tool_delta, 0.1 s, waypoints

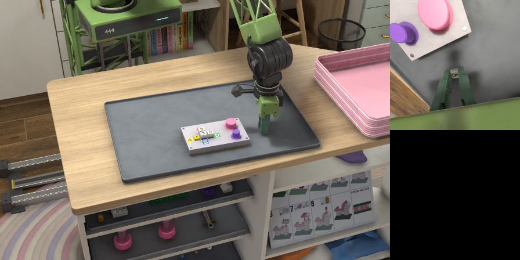R 189 997 1233, 0 100 0, -9 0 100, 16. Base. Camera 1004, 0 63 78, 100 0 0

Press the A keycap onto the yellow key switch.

R504500483500500499484 B500501500
